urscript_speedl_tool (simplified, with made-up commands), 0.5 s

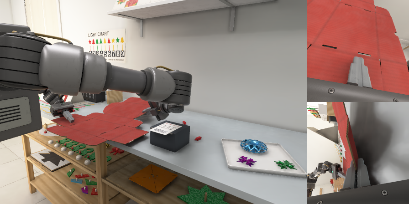R -40 287 1016, -69 37 61, 47 88 -1, 2. L -426 331 1011, 69 48 -54, -61 0 -79, 0. Base. Camera 1149, 0 22 97, 100 -1 0

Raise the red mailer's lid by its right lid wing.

right: speedl(in_tool([0.002, 0.001, -0.001, 0.00, 0.00, 0.00]), a=5)
right: rq_move(255)
left: speedl(in_tool([0.000, 0.000, 0.000, 0.00, 0.00, 0.00]), a=5)
left: rq_move(255)
set_base([0.000, 0.000, 0.000])
